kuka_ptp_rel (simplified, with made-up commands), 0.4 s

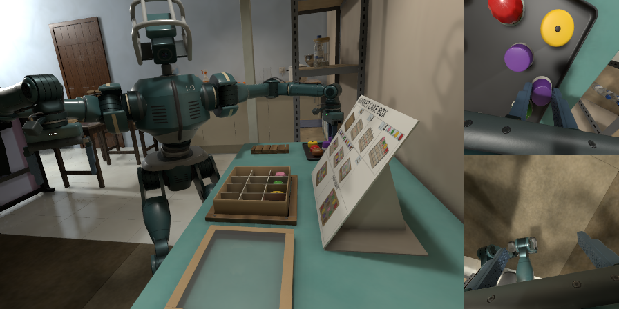R joints 121 71 -108 112 -77 96 -139, 397 -338 163, 0 0 -100, -1 -100 0, 110. L joints 93 119 -96 90 88 -86 -138, 169 673 39, -1 1 -100, -94 33 1, 31. Torso joints 261. Base. Camera 1153 -169 373, -90 32 -29, 36 93 -9

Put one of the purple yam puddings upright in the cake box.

R: PTP_REL {A1 -0.54, A2 0.14, A3 -0.34, A4 0.32, A5 -0.51, A6 -0.72, A7 0.08}
L: PTP_REL {A1 2.39, A2 0.39, A3 6.60, A4 7.39, A5 -0.38, A6 -8.73, A7 8.71}
L: GRIP(30.5)
SET_torso({t1 5.6})
